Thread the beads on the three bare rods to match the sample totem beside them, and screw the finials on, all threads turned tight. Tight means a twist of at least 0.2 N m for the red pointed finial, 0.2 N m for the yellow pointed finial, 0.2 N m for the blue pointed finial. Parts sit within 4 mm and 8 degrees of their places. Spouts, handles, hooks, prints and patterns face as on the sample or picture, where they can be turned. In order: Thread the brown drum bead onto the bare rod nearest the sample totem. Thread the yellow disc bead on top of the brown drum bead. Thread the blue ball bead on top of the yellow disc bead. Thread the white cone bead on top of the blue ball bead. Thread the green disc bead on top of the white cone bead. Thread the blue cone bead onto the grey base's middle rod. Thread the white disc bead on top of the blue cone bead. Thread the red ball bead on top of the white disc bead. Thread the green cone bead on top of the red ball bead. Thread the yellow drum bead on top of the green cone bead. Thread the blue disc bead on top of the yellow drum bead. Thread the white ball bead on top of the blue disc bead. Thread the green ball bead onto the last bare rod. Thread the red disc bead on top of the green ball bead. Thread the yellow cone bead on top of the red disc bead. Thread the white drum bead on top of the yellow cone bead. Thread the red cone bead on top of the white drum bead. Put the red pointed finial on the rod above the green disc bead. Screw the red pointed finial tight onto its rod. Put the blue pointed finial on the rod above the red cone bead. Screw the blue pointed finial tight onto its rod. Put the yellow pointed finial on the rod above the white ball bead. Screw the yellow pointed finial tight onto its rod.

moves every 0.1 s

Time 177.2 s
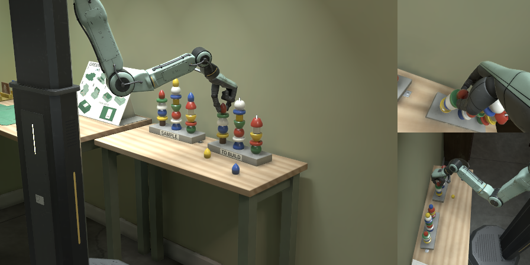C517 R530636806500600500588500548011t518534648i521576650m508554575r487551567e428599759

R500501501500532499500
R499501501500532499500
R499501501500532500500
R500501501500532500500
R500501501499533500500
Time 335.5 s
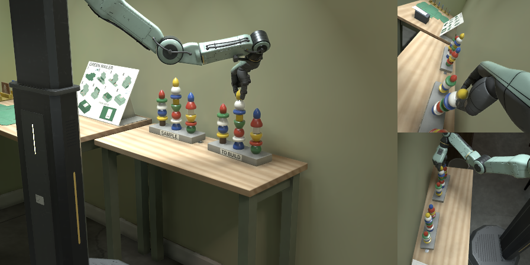C517 R546618788501600502463498593012t520534648i522577650m508554576r487551568e477568755

R500502500
R500501500
hold
hold
R500501500500512500500t503518495i502481494
R499501500500526500500t503524493i503475491
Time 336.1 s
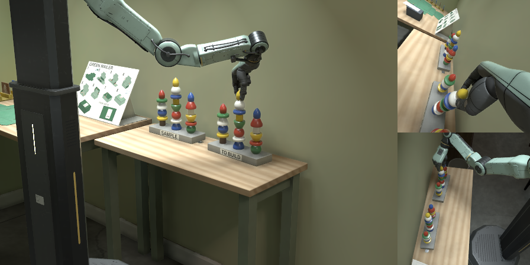C517 R547619787501600502475499597012t521534648i521577650m508554576r487551568e475570754

R499501500500534500500t503525493
R499501500500537500500t503525492i505474491
R499501500500539499500
R499501501500540499500
R498501501501541500500
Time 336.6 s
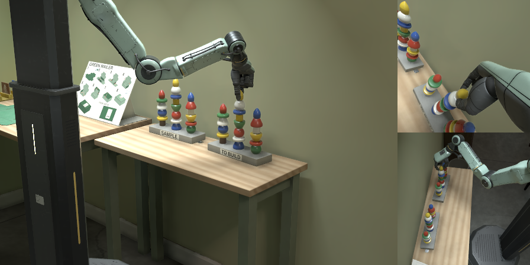C517 R547618787502600500545499589011t520534648i523577650m508554576r487551568e456586753

R498501501501540500500
R499501501500538500500
R499501501500537500500
R498501502500536499500
R499501502499535499500
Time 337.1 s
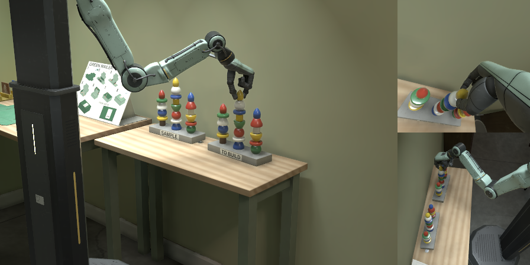C517 R546618787502600499592498539011t519535648i523577650m508554576r487551568e442594757

R499501502499535500500
R499501502500535500500
R499501502500535500500t506525492i502474490
R499501502499536500500
R500501502499537500500
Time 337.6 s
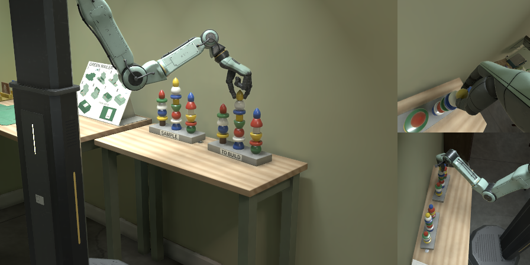C517 R546619787501600498596498473011t521535648i521577650m508554576r487551568e440594764

R500501503499539500500
R500501503499540500500
R500501503500540500500
R500501502500536500500
R500501503499531501500
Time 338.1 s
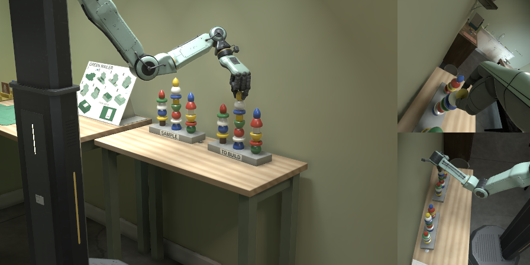C517 R546619787500600498555498417011t521535648i521577650m508554576r487551568e450586775

R500500502499519501500
hold
R500500502500501500500
Rt503525492
Rt502520494i503479493
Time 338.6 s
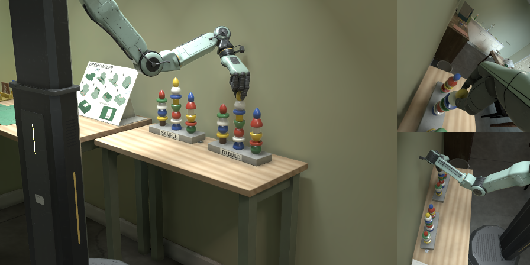C517 R546619787499600497545498411011t522535648i521577650m508554576r487551568e454583777

R501501502500499500500t501508498i501492498
R501501502500498500500t500499500i501500500
R500500502500497500500i500501500
R500500502500496500500t500499500
R501500501501494500500t500499500i500499500
